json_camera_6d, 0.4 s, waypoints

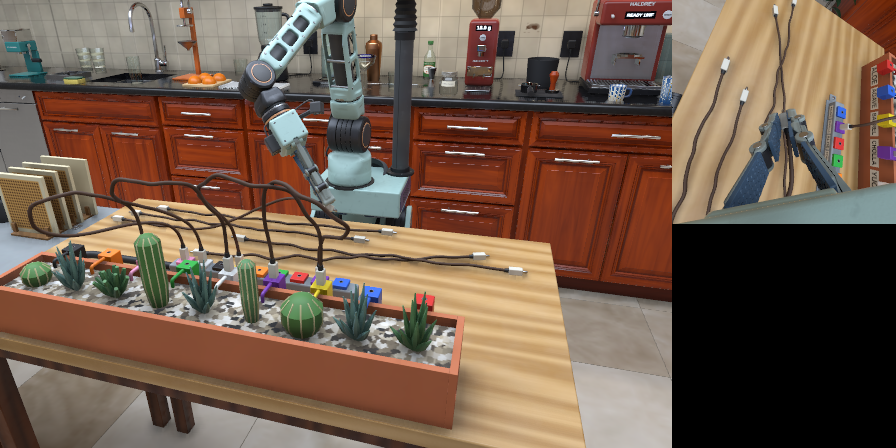R -23 -58 1034, 51 86 -2, 14 -10 -98, 12. Base. Camera 508, -2 -91 -42
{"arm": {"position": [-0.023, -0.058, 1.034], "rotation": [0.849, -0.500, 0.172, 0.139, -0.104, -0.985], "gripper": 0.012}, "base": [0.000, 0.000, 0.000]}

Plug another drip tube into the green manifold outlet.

{"arm": {"position": [-0.054, -0.085, 1.022], "rotation": [0.843, -0.217, 0.493, 0.459, -0.189, -0.868], "gripper": 0.000}, "base": [0.000, 0.000, 0.000]}
